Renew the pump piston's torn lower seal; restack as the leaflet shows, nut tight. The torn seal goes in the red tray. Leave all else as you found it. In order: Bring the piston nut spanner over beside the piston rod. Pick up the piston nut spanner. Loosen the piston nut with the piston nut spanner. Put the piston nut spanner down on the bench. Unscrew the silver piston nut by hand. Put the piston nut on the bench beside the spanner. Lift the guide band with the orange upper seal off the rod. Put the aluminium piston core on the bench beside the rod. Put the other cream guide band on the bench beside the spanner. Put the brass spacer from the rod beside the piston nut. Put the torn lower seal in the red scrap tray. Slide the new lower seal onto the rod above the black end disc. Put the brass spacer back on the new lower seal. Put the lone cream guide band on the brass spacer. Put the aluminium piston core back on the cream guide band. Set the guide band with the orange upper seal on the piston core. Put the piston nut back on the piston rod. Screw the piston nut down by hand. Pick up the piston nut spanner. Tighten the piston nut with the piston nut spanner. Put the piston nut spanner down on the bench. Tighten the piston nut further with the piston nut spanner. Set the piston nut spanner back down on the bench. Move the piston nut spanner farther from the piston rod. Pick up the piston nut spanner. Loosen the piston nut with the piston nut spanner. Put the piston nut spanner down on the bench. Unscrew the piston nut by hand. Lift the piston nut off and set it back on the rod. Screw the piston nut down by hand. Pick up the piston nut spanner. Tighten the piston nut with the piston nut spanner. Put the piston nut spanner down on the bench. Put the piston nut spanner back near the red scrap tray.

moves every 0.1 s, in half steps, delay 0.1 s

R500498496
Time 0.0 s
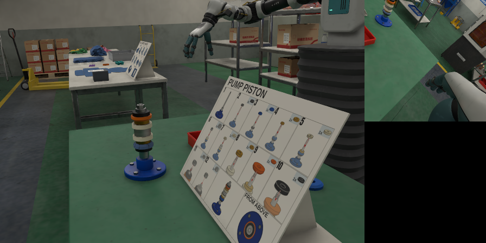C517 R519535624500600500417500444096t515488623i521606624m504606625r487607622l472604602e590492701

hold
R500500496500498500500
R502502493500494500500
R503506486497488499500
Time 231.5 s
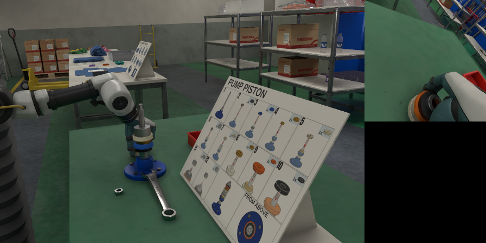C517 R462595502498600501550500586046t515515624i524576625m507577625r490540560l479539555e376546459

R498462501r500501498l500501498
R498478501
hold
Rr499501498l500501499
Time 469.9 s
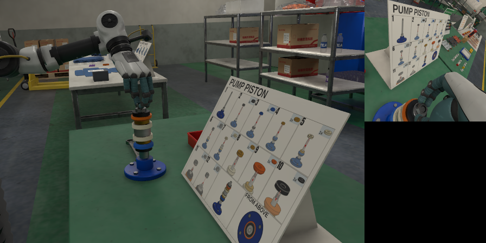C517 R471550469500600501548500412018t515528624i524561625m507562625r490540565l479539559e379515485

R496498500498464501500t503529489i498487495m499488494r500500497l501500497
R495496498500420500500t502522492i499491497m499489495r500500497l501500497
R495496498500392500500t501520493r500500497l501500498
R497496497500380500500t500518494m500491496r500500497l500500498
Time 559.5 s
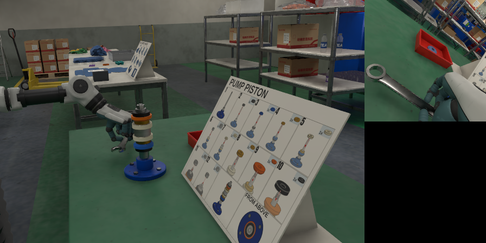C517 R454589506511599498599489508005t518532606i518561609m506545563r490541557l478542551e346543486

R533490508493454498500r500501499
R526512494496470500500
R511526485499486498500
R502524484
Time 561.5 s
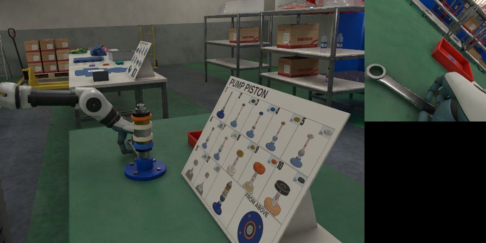C517 R460600503509600501594491534013t518527606i517566609m506545563r490542556l478542551e356538482

Rt499497500i500505499m500500506r500500505l500499504
Ri500500499m500500506r500500503l500499502
Ri500499500m500500505r500500502l500500502
Rr500500502
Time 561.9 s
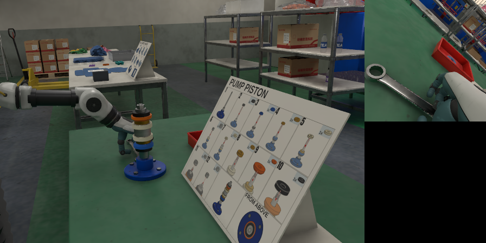C517 R460600503509600501594491534022t517522606i517573607m506544572r490541562l478540555e356538482

Rm500500502r500500502
Rr500500502l500500502
Rr500500502
hold
Rr500499501l501500501
R498492501
R498486501l501499501
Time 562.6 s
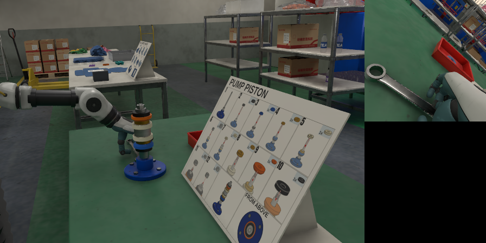C517 R460600503509600501594491534021t517522606i517573608m506544574r490540566l479540559e356538482

R496474501498502501500
R495462504495502504500
R495458509493504505500
R495464510493506505500
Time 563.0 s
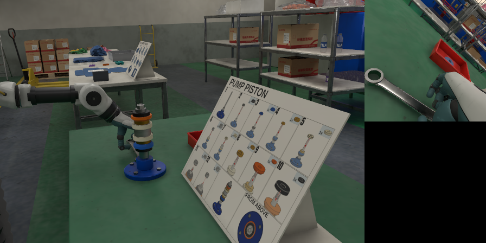C517 R460595503507600498594494533021t517522606i517573608m506544574r490540566l479539560e356538482

R495478509493506505500
hold
hold
R498496501
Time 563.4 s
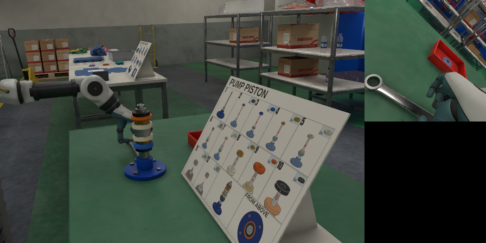C517 R459592504505600495595497531021t517522606i517573608m506544574r490540566l479539560e356538484

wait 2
Rt500498504i500503506m500500504
Rt501489513i501513514m499503521
Rt501478517i502525516m498525542
Rt500471511i506523509m499549542
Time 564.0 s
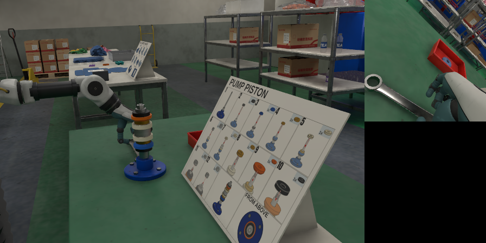C517 R459592504505600495595497531027t517518612i517579616m506543583r490540566l479539560e356538484

Rt499478503i506516501m501556525
Rt497489499i504507499m502534507
Rt498496499i502504499m501517500
hold
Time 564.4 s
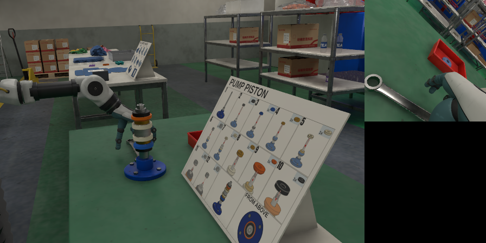C517 R459592504505600495595497531096t516489623i523604624m506600625r490540566l479539560e356538484

hold
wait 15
R496502501t500504501i500497501m500497500
R496508501t500517501i500484501m500487500
R498514501500498500500m500487500
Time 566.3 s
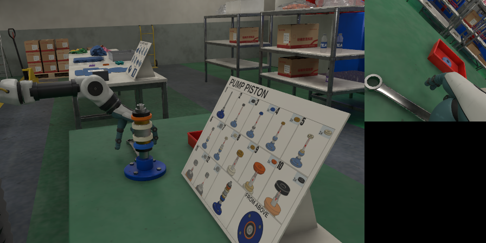C517 R459592504505600495595497531096t515489623i524605624m506605625r490540566l479539560e356538484

R498512501t500512500i500488500m500487500
R498506501t500513500i500488500m500487500
Rt500515500i500487500m500488500
Rt500514500i500488500m500488500
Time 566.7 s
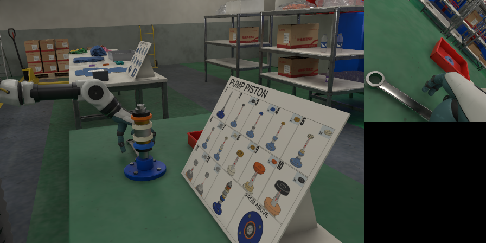C517 R459595504505600495595497532064t515508624i524586625m506587625r490540566l479539560e356537484

Rt500510500i500489500m500488500
Rt500502500i500495500m500490500
Rt500502500i500496500m500496500
hold
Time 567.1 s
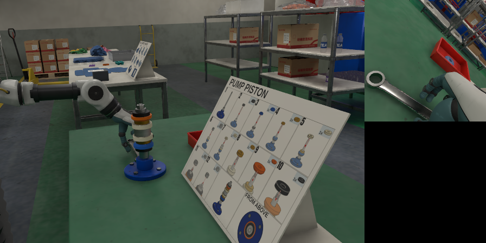C517 R459595504505600495595497532035t515522624i524571625m506572625r490540566l479539560e356537484

Rt500507498i500495499m500498499r500501498l500500499
Rt500502500i500498500m500499500r500501500l500501500
Rt500507498i500497499m500496499r500500499l500501499
R498502501t500498501i500502501m500500501r500500501l500500501
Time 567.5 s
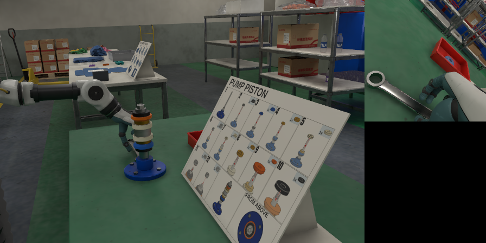C517 R459595504505600495595497532028t515526624i524568625m506570624r490541565l479539559e356537484

R498508501
R498512501
R498512501i500501500
hold
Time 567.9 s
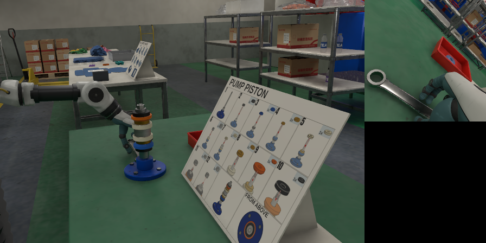C517 R459597504505600495595497532030t515524624i524569626m506570625r490541566l479539560e356537485

R496502501
hold
hold
R496496501
R496492501
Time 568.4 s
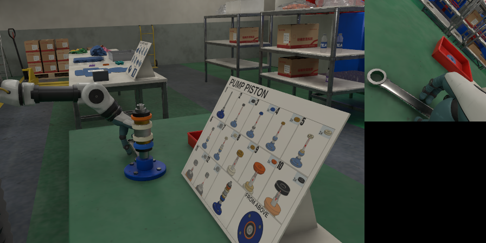C517 R459598504505600495595497532031t515524624i524570626m506570625r490541566l479539560e357537485

R498490501
R498492501
hold
hold
hold
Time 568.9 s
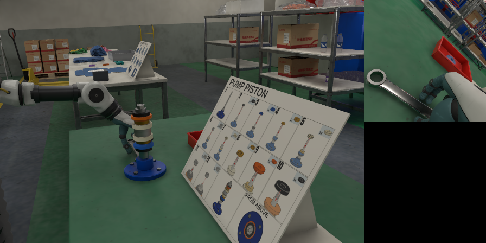C517 R459597504505600495595497532031t515524624i524570626m506570625r490541566l479539560e357537485

Rt500505500i500494500m500495500
hold
Rt500505500i500493500m500495500
Rt500505500i500493500m500495500
Rt500504500i500493500m500495500
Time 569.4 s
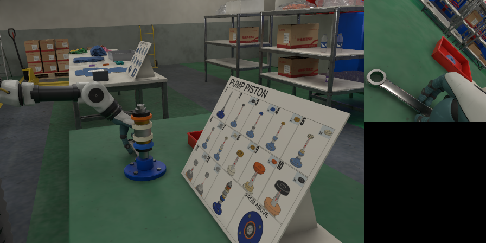C517 R459597504505600495595497532019t515529625i524563626m506564626r490541566l479539560e356537485

Rt500499500i500499499m500494500
Rt500506498i499496498m500498498l500500499
Rt501514496i499493498m500496498r500500498l500500497
Rt502521493i498491497m500494496r500500497l501500497
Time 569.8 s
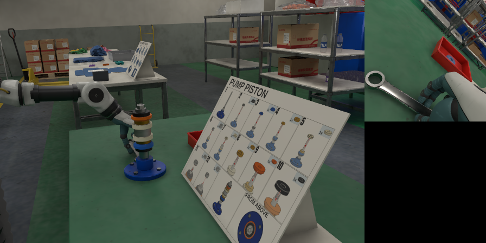C517 R459597504505600495595497532017t515528625i524560625m506561626r490541566l479539560e357537485

Ri498490497m500493497
R498492501m500492497r500500497l501501497
R498486501t502519494i498489497r500500497
R498478501i498489496l500500498
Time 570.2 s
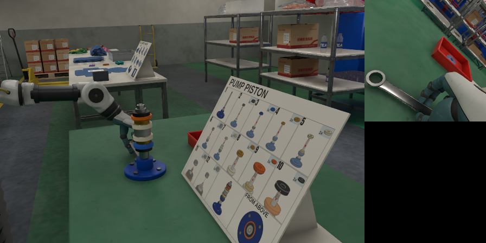C517 R459597504505600495595497532015t515531624i524560626m507561625r490540563l479539556e356537485

R498474501m499491496r500500497l500500498
R498476501
R498484501r500501497l500501498
hold
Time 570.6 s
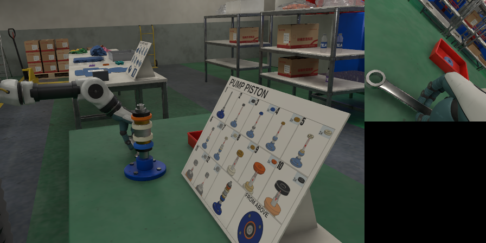C517 R459594504505600495595497532015t515531624i523560626m506561625r491540559l479540553e356537484

R496494501
Rr499501499l500501499
hold
Rt503522493i498488496m499490496r499501499
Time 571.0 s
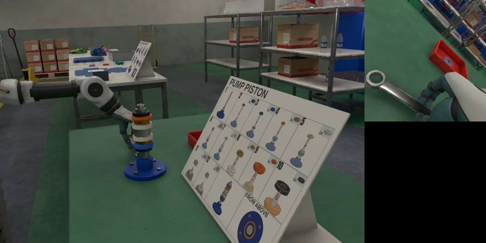C517 R459593504505600495595497532015t515531624i523560626m506561625r490541557l479541552e356538484

R497494508t503525491i498487495m499489495r500501499
R495492515t503526490i498486495
R491490525
R488488530
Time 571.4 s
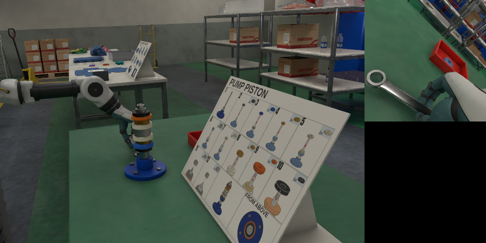C517 R459593505505600495595497532014t515531624i524560626m506561625r490543556l478542551e356538485

R488488528
R491490521
hold
hold
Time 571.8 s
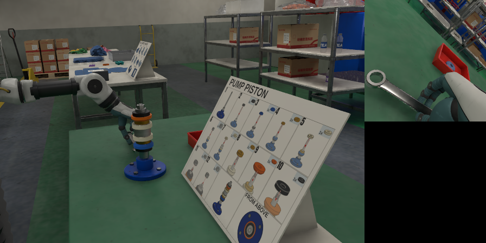C517 R457592510505600495595497532014t515531624i524560626m506561625r490543556l478542551e354538488

R498494501
hold
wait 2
R489482494500492500500
R479468485503480501500
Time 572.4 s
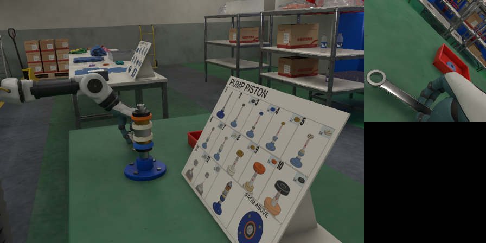C517 R457591511505600495595497532014t515531624i524560626m506561625r490543556l478542551e354538488

R462440468504460500500
R446420456507444502500
R439404449509436501500
R440404450507436502500
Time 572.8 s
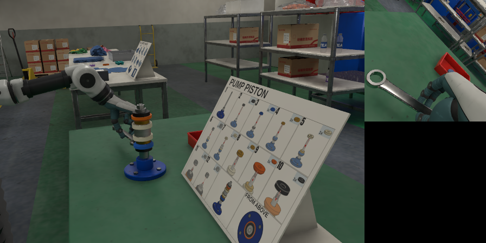C517 R450580504505600500582496557014t515531624i524560626m506561625r490543556l478542551e350541471

R448412454505442502500
R458424458503450503500
R467432459503458501500
R471434460501464502500
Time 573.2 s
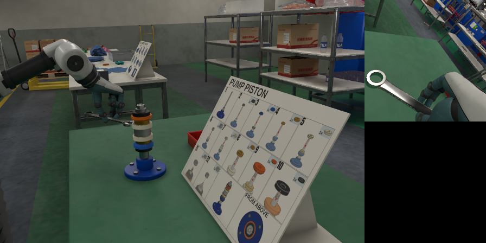C517 R441566496504600504560494580014t515531624i524560626m506561625r490543556l478542551e352537454

R478440459501468502500
R487446462501474502500
R502458467500482500500
R515468473500490500500
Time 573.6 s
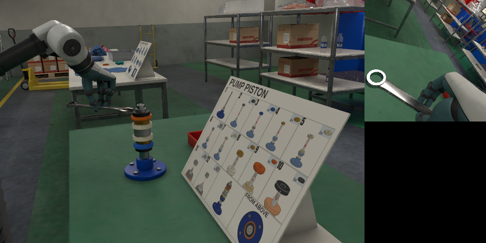C517 R437555489503600505540494591014t515531624i524560626m505561625r490543556l478542551e355528440

R518480480
R516488487
hold
R502494499500500500500
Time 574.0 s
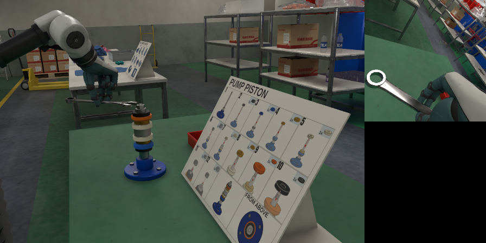C517 R440551484502600506536494593014t515531624i524560626m505561625r490543556l478542551e358524437

hold
hold
hold
R500496500
R503496497
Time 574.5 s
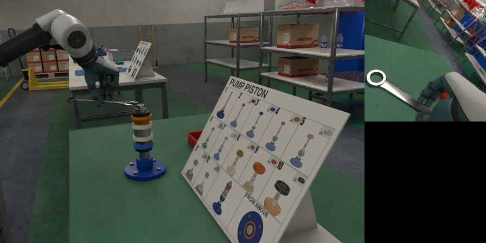C517 R441551484502600506536494593014t515531624i524560626m505561625r490543556l478542551e359524438

R507496495498500501500
R510496494
R512496493498500501500
R513494490
